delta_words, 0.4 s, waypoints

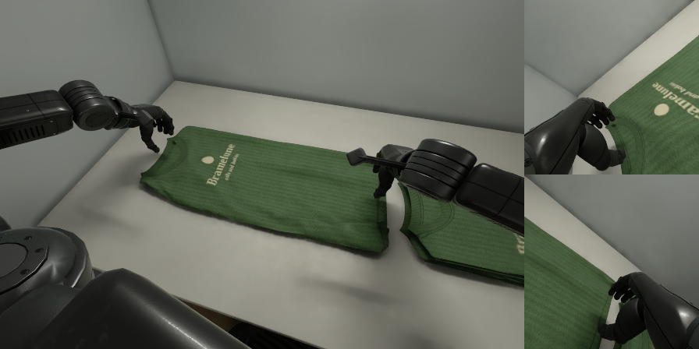R 255 454 335, 2 100 8, 29 -9 95, 52, tips 15 13 124, 21 80 125, 4 80 125, -13 81 121, -28 83 109. L -285 459 492, 2 100 6, -29 6 -95, 52, tips 15 -13 124, 21 -80 125, 4 -80 125, -13 -80 122, -28 -82 110. Base. Head 29 49. Camera 556, -2 78 62, 100 3 0

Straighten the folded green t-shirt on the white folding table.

R right 40 down 18 away 129 tipnear 3 tipleft 1 close 1t500500500i500500500m500499500r500499500l500499500 L right 44 down 18 away 122 tipnear 1 tipleft 1 open 1t500500500i500501500m500500500r500501500l500501500
